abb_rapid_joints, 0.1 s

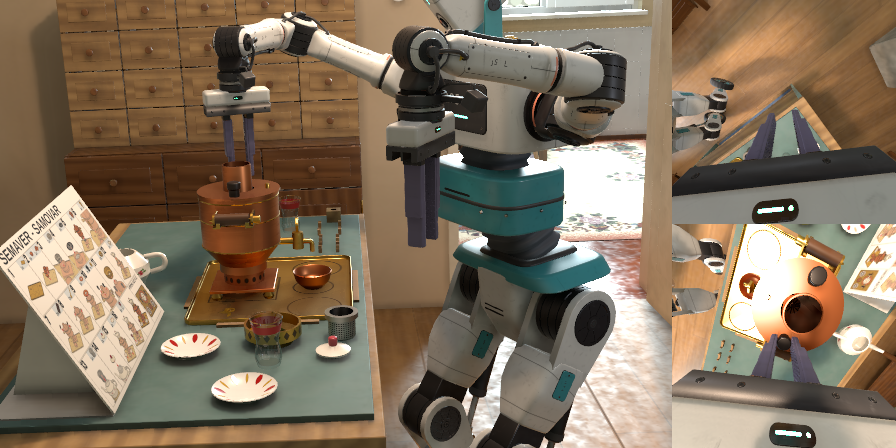R joints 123 41 -113 87 -66 91 147, 498 -249 254, 0 0 -100, 96 -27 0, 25. L joints 120 50 -110 62 105 -102 -50, 530 433 286, 0 0 -100, 87 50 0, 31. Torso joints 329. Base. Camera 1266 1472 675, -48 -83 -28, -86 51 -4
T_ROB_R: MoveAbsJ [122.9,41.2,-113.5,87.2,-65.9,90.9,146.8], vmax, fine, tool0;
T_ROB_R: g_MoveTo 25.3;
T_ROB_L: MoveAbsJ [120.2,49.9,-109.7,62.0,104.8,-102.2,-49.8], vmax, fine, tool0;
T_ROB_L: g_MoveTo 31.3;
Set_torso [328.8];
Set_base [0.0,0.0,0.0];

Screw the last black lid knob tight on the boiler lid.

T_ROB_R: MoveAbsJ [122.8,41.2,-113.5,87.2,-66.0,90.8,146.9], vmax, fine, tool0;
T_ROB_R: g_MoveTo 40.3;
T_ROB_L: MoveAbsJ [120.2,49.9,-109.7,61.9,104.8,-102.2,-49.8], vmax, fine, tool0;
